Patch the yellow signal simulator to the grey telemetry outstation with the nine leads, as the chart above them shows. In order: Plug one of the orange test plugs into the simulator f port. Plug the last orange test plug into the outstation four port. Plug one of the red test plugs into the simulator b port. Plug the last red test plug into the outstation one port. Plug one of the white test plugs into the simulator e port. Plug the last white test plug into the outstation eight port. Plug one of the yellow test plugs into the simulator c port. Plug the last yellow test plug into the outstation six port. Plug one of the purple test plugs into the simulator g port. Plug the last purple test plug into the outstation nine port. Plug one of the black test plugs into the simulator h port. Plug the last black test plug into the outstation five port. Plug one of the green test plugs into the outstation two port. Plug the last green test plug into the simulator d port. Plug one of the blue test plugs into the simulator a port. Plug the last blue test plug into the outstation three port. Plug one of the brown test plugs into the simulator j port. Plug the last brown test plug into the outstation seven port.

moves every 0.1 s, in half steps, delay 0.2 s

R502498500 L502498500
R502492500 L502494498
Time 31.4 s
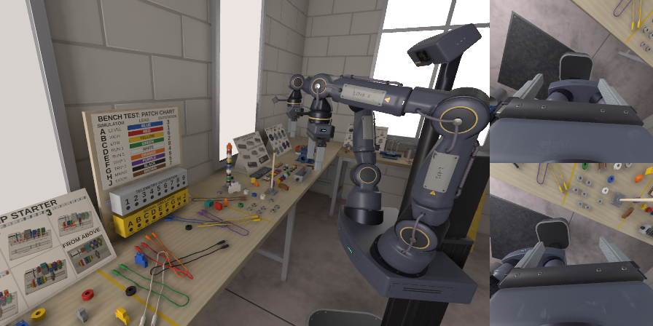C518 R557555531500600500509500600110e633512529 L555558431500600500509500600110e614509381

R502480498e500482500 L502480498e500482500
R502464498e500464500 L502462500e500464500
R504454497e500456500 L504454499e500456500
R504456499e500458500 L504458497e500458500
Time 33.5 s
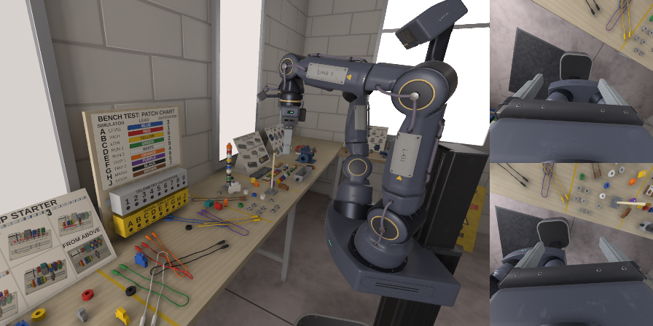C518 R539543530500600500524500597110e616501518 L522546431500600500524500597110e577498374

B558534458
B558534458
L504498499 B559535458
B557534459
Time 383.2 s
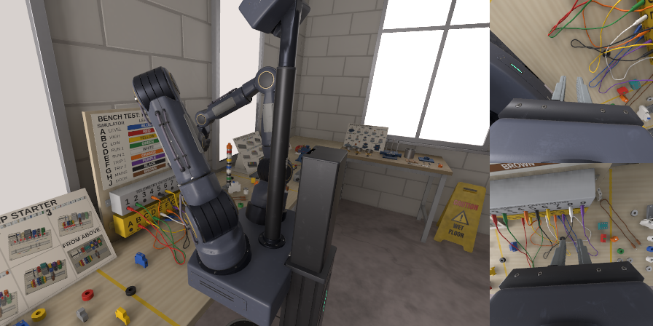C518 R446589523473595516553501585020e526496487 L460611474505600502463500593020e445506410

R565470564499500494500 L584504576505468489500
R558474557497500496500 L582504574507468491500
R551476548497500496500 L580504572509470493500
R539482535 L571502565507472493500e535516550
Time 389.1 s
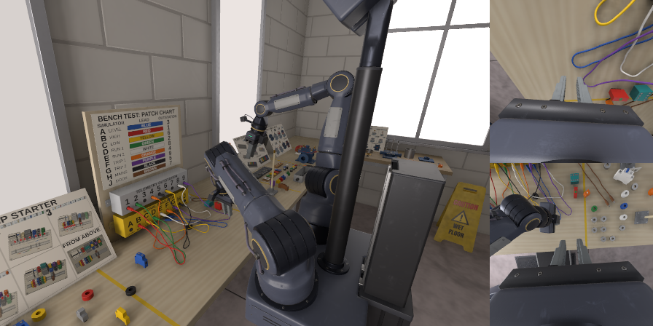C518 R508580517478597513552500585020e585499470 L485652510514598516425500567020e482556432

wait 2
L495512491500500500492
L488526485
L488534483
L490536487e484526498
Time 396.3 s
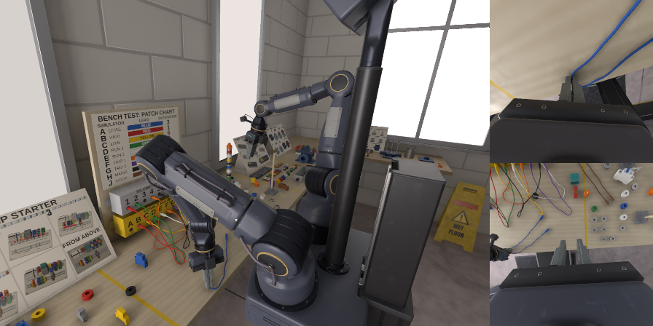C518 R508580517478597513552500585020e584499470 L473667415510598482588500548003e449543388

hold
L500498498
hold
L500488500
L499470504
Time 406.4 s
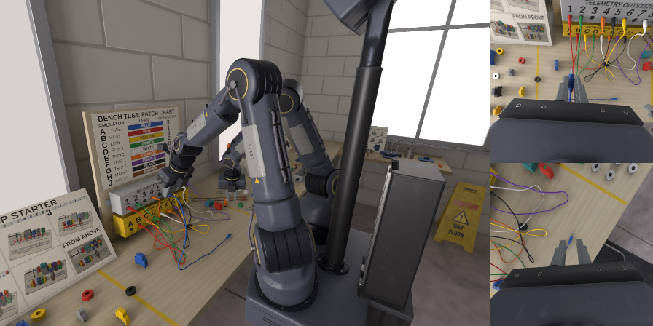C518 R487626486503594533600500492020e526510433 L431595440460588526554500584011e501499379

R484576472502528500500 L497498492498498500500
R489584479500520500500
R494576489500510502500
R499562496500504502500
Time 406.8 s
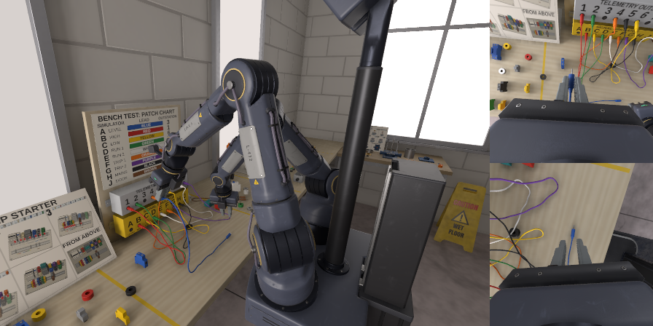C518 R484641481510594533597499474020e512524426 L429595438460588525552500585011e500499378

R502544500
R502526500
hold
R502500500
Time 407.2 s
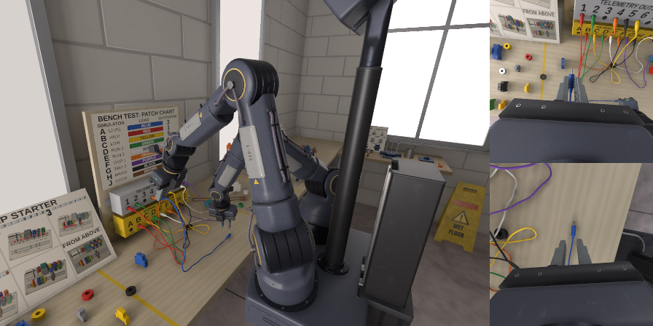C518 R483651481510594533596500472020e506532427 L429595438460588525552500585011e500499378

hold
hold
hold
hold
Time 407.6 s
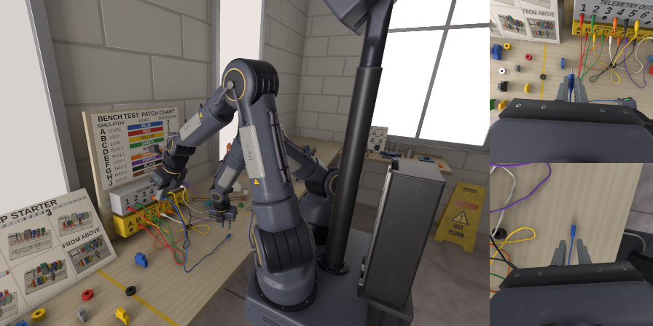C518 R483652481509594533596500472020e506532427 L429595438460588525553500585011e500499378

hold
hold
hold
R502500502 L504498501
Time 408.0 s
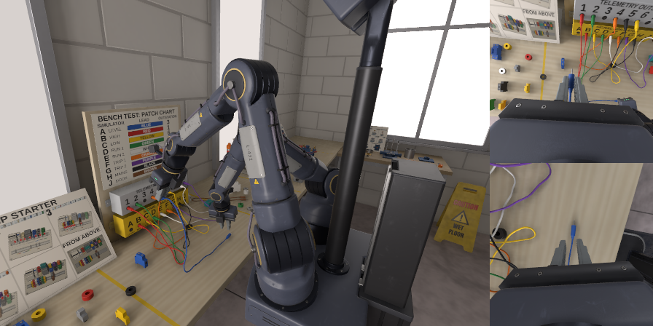C518 R483652481509594533596500472020e506532427 L429595438460588525553500585011e500499378

R503500504
hold
R502498500
hold
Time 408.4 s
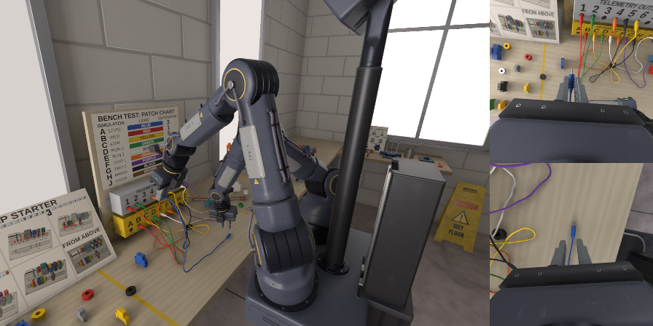C518 R483652481509594533596500472020e506532427 L430595438460588525553500585011e500499378

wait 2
R505514505502510500500
R507532509502518498500
R508538511502518498500
R509534511504516499500
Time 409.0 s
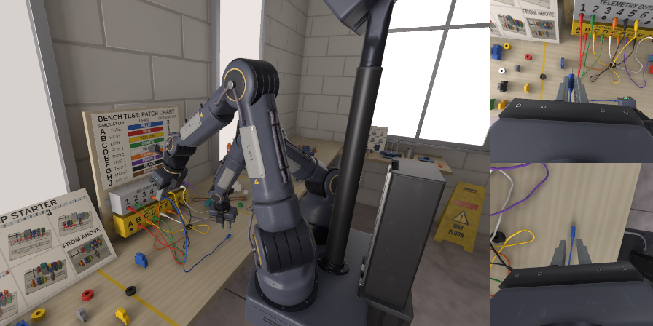C518 R484656482513593533593499464020e503536427 L430595438460588525553500585011e500499378

R509530511502510500500
R507528509500506500500
R505526509500504500500
R505522507
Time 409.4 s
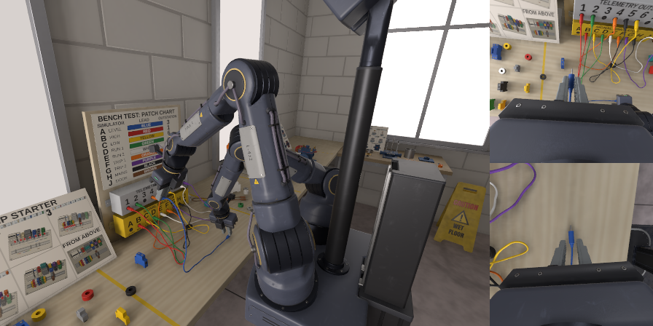C518 R486663485516593533590499457020e499542428 L430595438460588525553500585011e500499378

R505516505
R504514503
hold
R502500502
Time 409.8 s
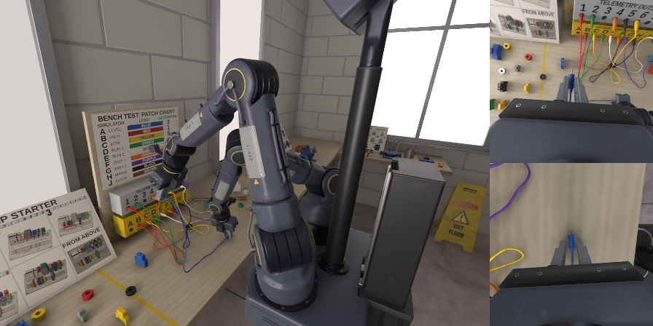C518 R486667486517593533590499457020e497546430 L430595438460588525553500585011e500499378

hold
hold
R502500500500500500479
hold
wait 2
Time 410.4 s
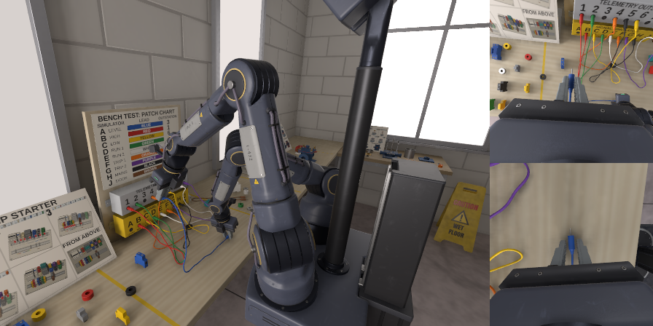C518 R486667486516593533590499457014e497546430 L430595438460588525553500585011e500499378

R502494500
R504474499 L502496500
R502448500 L502492500
R500418498500496502500 L502486500
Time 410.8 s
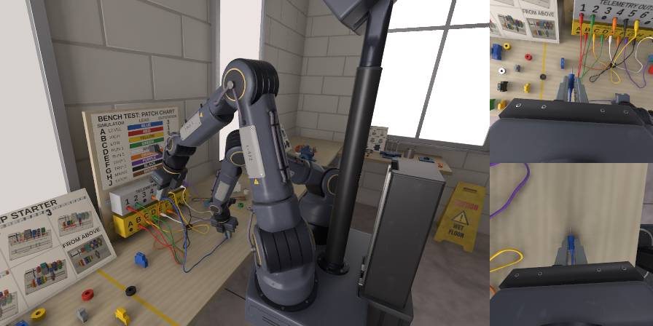C518 R486665486517593533590499457011e498544430 L429595438460588525552500585011e500499378

R499400496500494502500 L504484499
R499396494498490500500 L504484499
R497392494498484500500 L502486500
R497396492496480501500 L502486500
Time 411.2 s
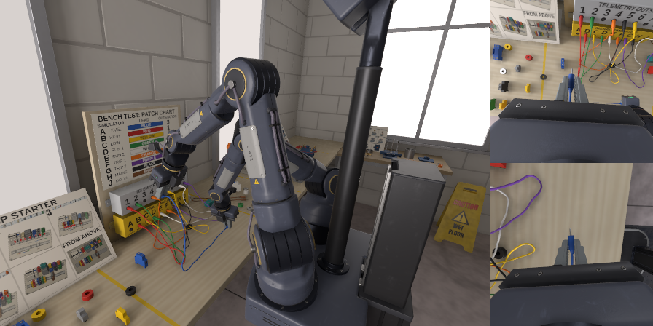C518 R486648486514593533592500460011e508528428 L430592438460588525553500585011e501499377

R494392489494476501500 L502484500
R496396488494474501500 L502484500
R494394489494472501500 L502484500
R494392489496472501500 L502484500
